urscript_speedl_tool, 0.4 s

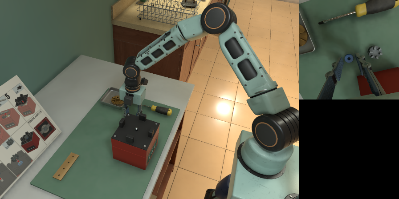R -39 819 776, 0 100 0, 93 0 -36, 41. Base. Camera 855, 3 67 74, 100 -5 0

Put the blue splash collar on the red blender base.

speedl(in_tool([0.000, -0.002, 0.013, 0.00, 0.00, 0.00]), a=5)
rq_move(180)
set_base([0.000, 0.000, 0.000])
